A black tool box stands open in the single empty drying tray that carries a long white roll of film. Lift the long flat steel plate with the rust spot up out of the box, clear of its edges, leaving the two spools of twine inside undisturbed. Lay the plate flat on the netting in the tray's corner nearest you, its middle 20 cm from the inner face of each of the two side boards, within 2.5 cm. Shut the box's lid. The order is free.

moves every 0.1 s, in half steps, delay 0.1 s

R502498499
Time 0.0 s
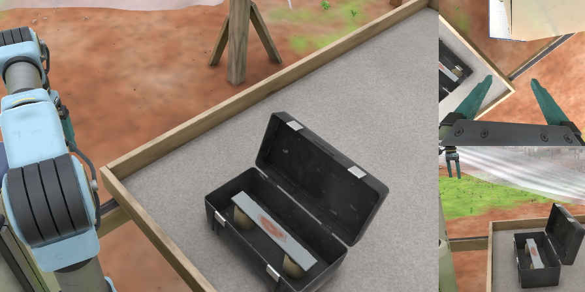C546 R412679421500600501401500510080e448617339

R513504500
R530512502500498500500
R554520504500494500500
R576528508500490500500
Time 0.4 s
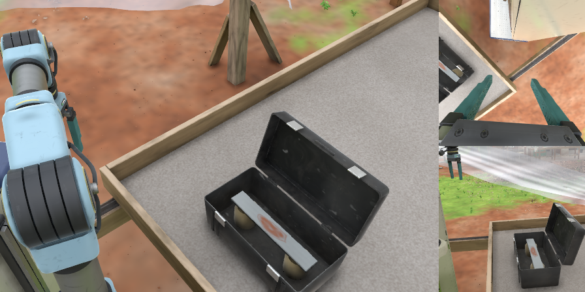C546 R418682422500600501400500508080e448616337

R590536509500488500500
R598538510500486500500
R600538511500484500500
R600540511500484500500
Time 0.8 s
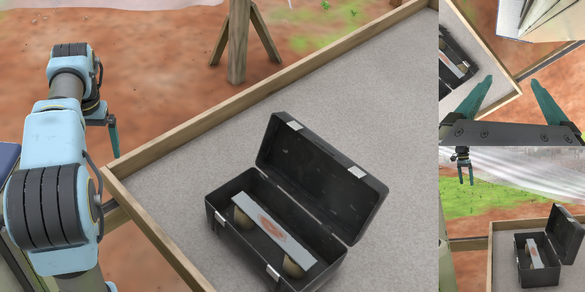C546 R439690424499600500400499497080e450616336

R600540511500482500500
R600538511501480497500
R599540509501480497500
R598540510500480500500
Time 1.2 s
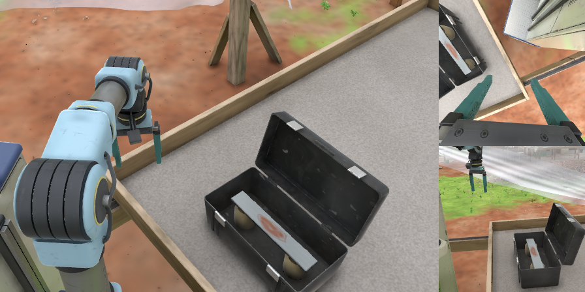C546 R461699427500600500401500483080e453617340

R600540511500480500500
R600540511500480500500
R598538510500480500500
R598538510501478497500
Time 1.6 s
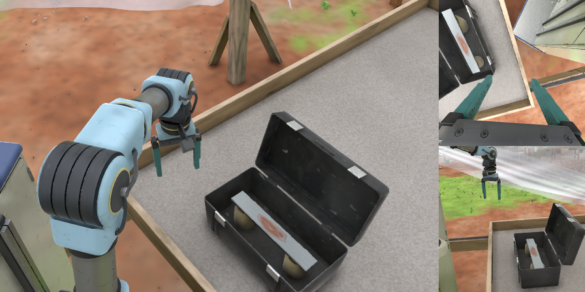C546 R484709430499600500405499468080e459618348

R599540512501478497500
R598542510500480500500
R596546511500482500500
R596548511502482499500
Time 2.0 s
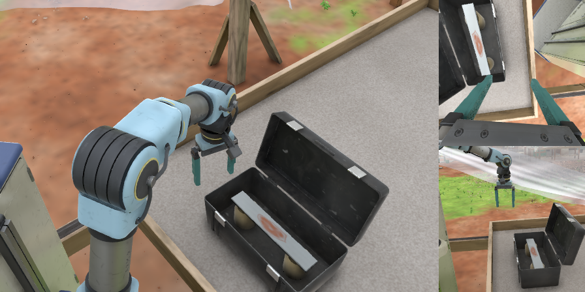C546 R505718433499600500412499453080e469622358

R592552508502482499500
R590556509502484499500
R588560509499486498500
R583566509499486498500
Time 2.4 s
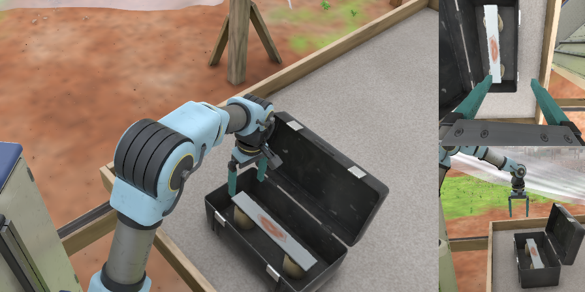C546 R526731435500600500418499443080e481629368

R576574508502488499500
R569578507502492499500
R556580507
R540584504
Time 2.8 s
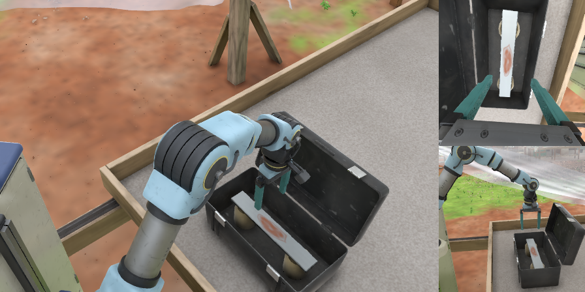C546 R541748437500600500422499437080e494639377

R523572501
R511552499
R504528498
hold
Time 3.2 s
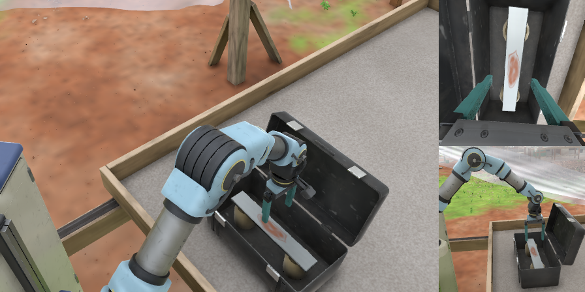C546 R545761437500600500422500437080e499644381

hold
hold
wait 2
R497496499
hold
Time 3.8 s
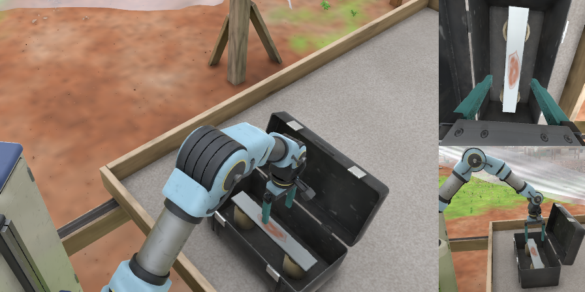C546 R545761437500600500422500437080e499644381

hold
R500502500
R498514501
R497530499
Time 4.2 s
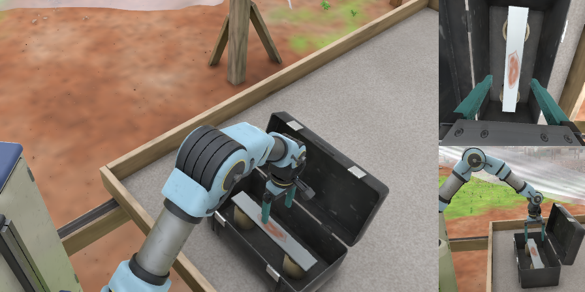C546 R544761437500600500422500437080e500645381

R496548500e508522520
R495562503e511528526
R495562503e515530524
R496554500e513528520
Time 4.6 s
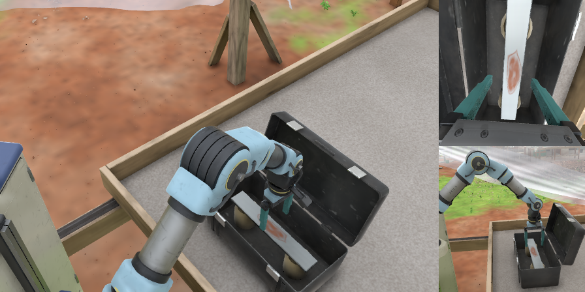C546 R544773438500600500422500438080e502651386

R497542499e511522517
R499530498e508516512
R499514498
hold
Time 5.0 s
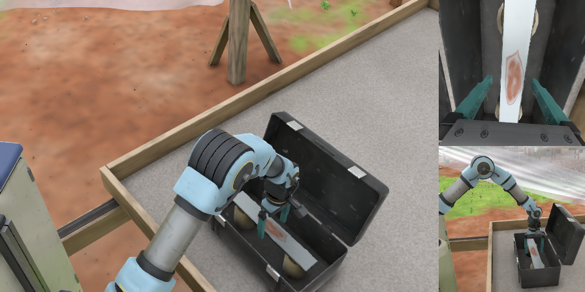C546 R543782438500600500422500437080e504654389

hold
hold
R500498500500500500460
R500498500500500500460
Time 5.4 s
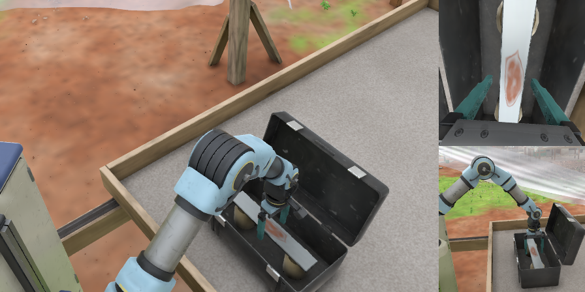C546 R543782438500600500422500437078e504654389

R500498500500500500460
R499498498500500500460
R499498498500500500460
R500498500500500500460
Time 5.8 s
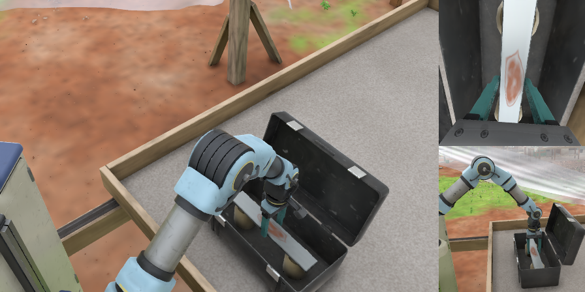C546 R543782438500600500422500437050e504654389

R500496500500500500490
R500482500500500500490
R502462499500500500490
R502438499
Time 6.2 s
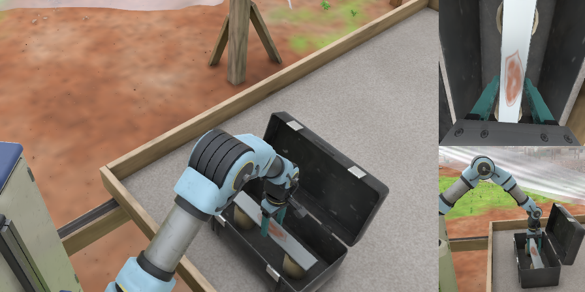C546 R543779438500600499422499437050e503653388

R500422500502500499500
R498428501
R499444498
R500470500
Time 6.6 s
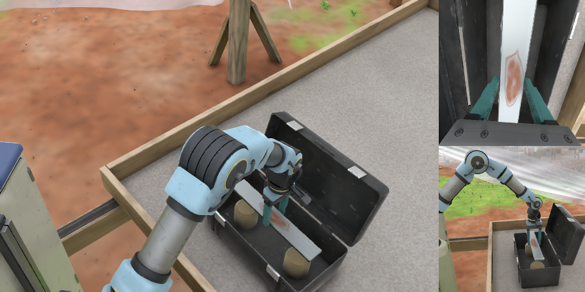C546 R543766438500600500422500437050e500646383

R500484500
hold
hold
R482482514500504500500
R464472530500510500500
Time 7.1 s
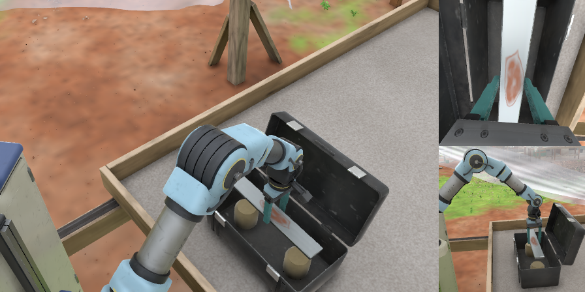C546 R543764438500600500422500438050e498645383

R445462546500518500500
R433460557500524500500
R424462566500528500500
R421468570500532500500
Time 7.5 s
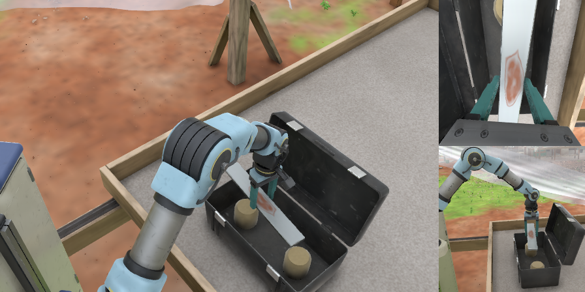C546 R530758449500600500413500451050e489644388

R421474568500534500500
R421482568502534499500
R424488566502534499500
R423492565500536500500
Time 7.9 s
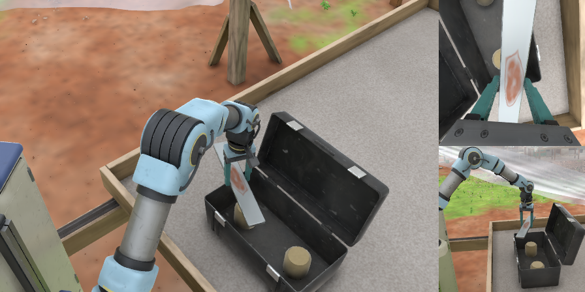C546 R513754465500600500403500477050e478646396

R425492564500536500500
R422496567500536500500
R426508566502534499500e450536546
R428526562502532499500e452542547
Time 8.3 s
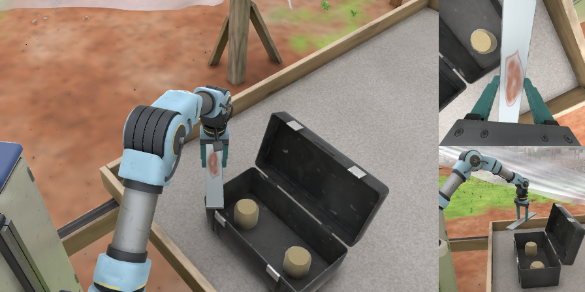C546 R496755480500600499400500506050e468653405

R447556546502528499500
R466584526500524500500
R482598514500516500500
R488600508
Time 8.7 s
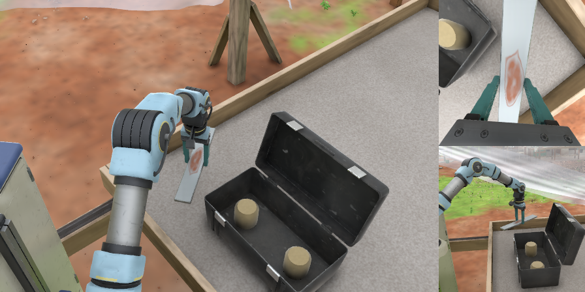C546 R485770489500600500404500526050e463665415

R493600504500502500500
R496596500
R499582498
R501562497
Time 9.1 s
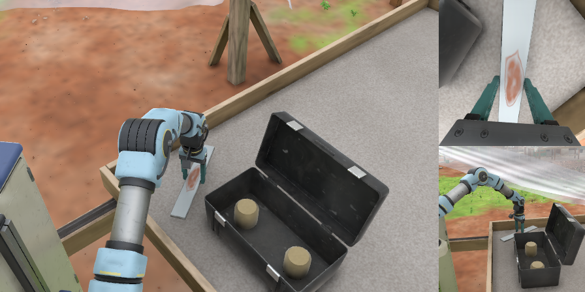C546 R483794490500600500404500529050e464678422

R501538497
R501520497
R501506497
hold
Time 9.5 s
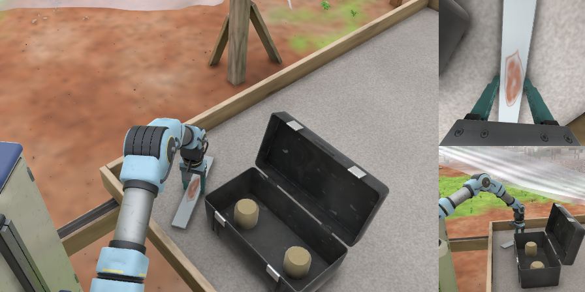C546 R483803491500600500404500528050e465682424

R501498497
hold
R499492498500500500500
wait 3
R500498500500500500530
hold
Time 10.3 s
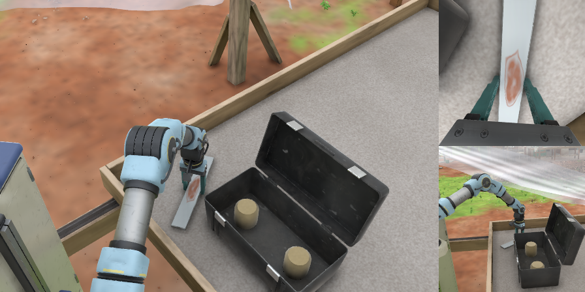C546 R483803490500600500404500528050e465682423

hold
hold
hold
hold
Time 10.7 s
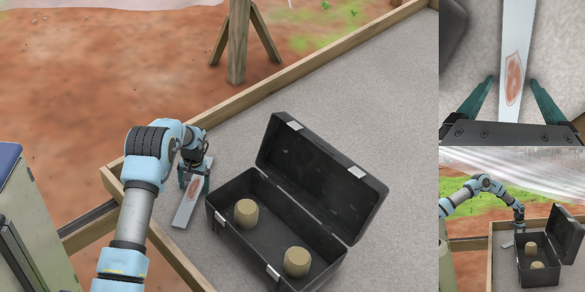C546 R483803491500600500404500528080e465682424

R501498497
R501480497
R501458497
R505432497499498498500
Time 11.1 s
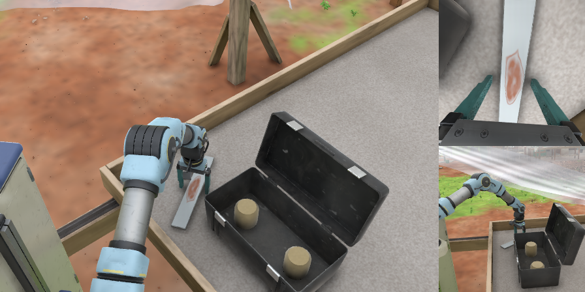C546 R484798490500600500404500528080e465679422

R510410497498494496500
R517398493497488495500
R527394491494484492500
R537396490493482490500
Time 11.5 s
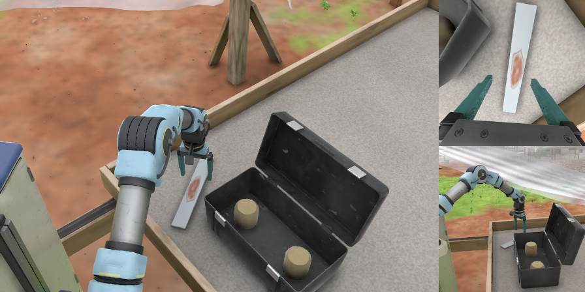C546 R487777489504600498402504520080e464668417

R547400487492478488500
R556406482491476487500
R562410481493474486500
R569416480493474486500
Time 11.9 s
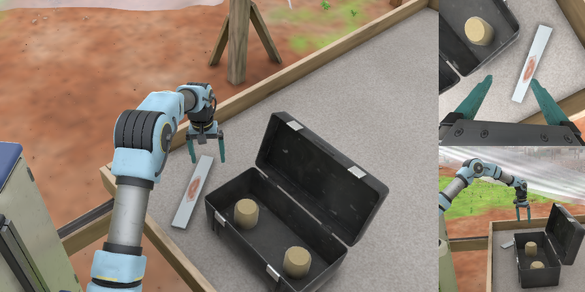C546 R499756486515599494401515502080e465659411

R575422479491472487500
R581426478490472485500
R586430475490472485500
R586434475490472485500
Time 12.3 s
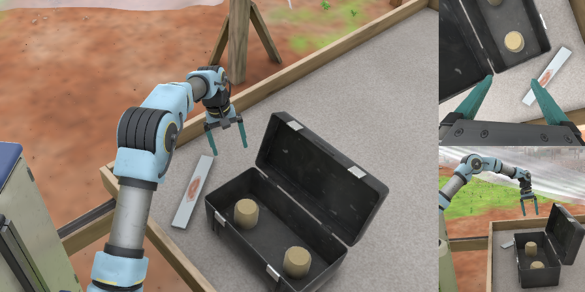C546 R517740481527596492405525479080e469654406

R589436476492472484500
R587434477493472486500
R589434476491474487500
R589440476492476488500
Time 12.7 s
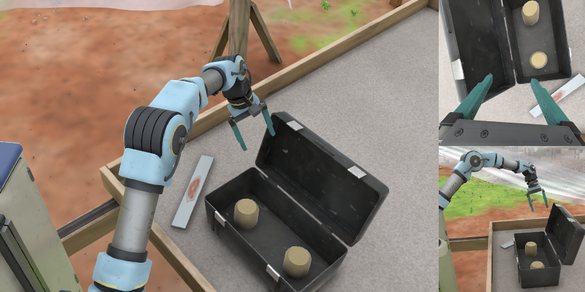C546 R537726476539592492415532458080e474650402

R593442474494478488500
R595448475494480489500
R596458477494482489500
R594478478496488493500
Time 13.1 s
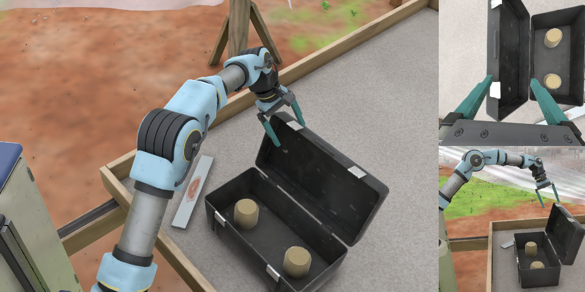C546 R558715471547588495426536444080e482649398

R586498480498494496500
R564514485
R538522491
R516516496
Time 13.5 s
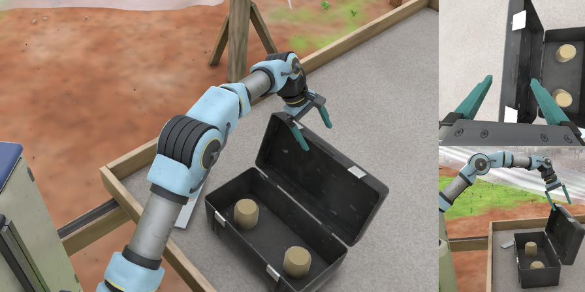C546 R572717468548587495428537441080e490654398

R504506498
hold
hold
R508516498
R519536497
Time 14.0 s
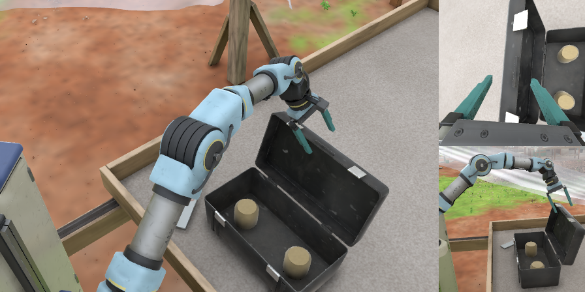C546 R573718468549587495428537442080e491655399

R529554496
R533558494
R529552494
R518534495
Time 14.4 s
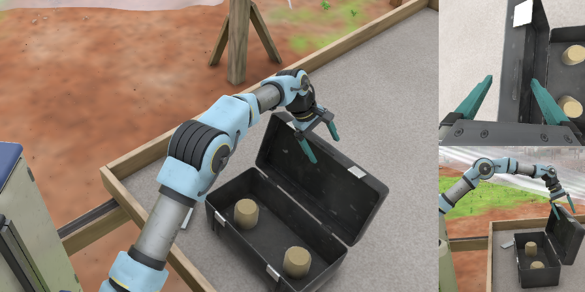C546 R580731467549587495428537442080e495660401

R505518493
R495504487e487488498
R484490481
R471480474
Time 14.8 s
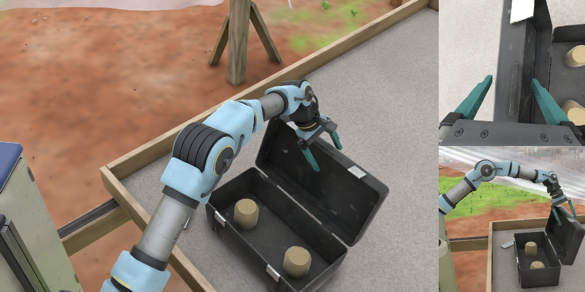C546 R580734465549587495428537442080e493658400

R459476465
R447476455
R434478446502500499500
R423482439503500496500
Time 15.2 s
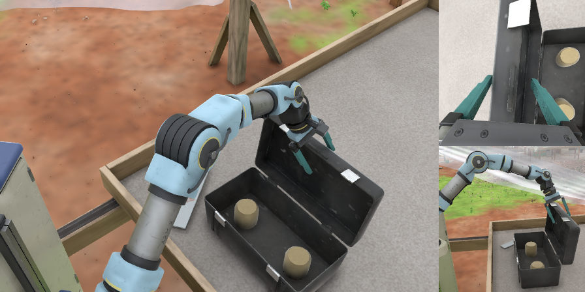C546 R571729457549587496428538442080e484645392

R419492436505500493500
R423500439510500488500
R426510439515500481500
R430522444517500476500
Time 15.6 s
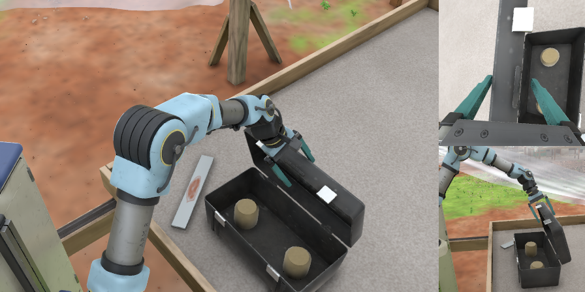C546 R554728444556583502432548445080e466631380

R441530452516500478500
R455534460513502482500e436496499
R462536466512502485500e452504507
R464542469512500485500e470506511
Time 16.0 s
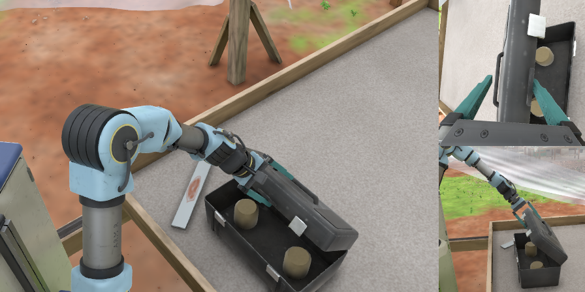C546 R542736434568572511440564451080e451629379

R466548473511500486500e487510518
R469554475510500488500e502514526
R473562478511500490500e518522536
R476566481509500491500e530528541
